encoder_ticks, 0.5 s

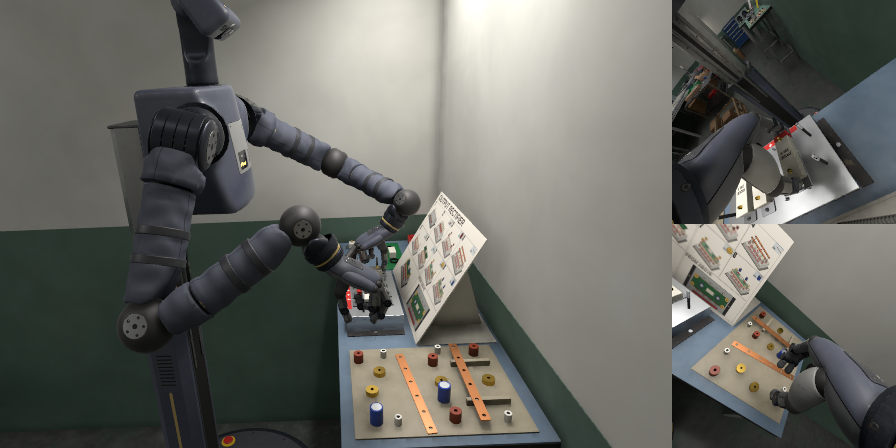R joints -14 27 7 138 26 -85 11, 385 -280 1030, 0 0 -100, 100 9 0, 33, tips 15 23 125, 24 71 125, 6 70 125, -10 40 66, -21 39 59. L joints 57 27 -80 79 92 -101 -126, 419 140 940, -1 0 -100, 100 2 -1, 75, tips 15 -5 124, 23 -96 127, 6 -94 125, -10 -43 56, -22 -42 51. Torso joints 867. Base. Camera 369 -1039 1475, -3 95 -32, 100 2 -4
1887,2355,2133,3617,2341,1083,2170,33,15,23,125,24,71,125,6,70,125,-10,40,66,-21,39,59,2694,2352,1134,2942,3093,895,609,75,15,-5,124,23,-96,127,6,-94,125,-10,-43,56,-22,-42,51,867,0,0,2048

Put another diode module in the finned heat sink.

1886,2355,2133,3617,2342,1084,2169,33,15,22,124,24,71,125,6,70,125,-10,40,66,-21,39,60,2682,2352,1135,2922,3083,914,585,60,16,-30,122,23,-90,129,6,-77,124,-10,-43,55,-21,-41,51,868,0,0,2048
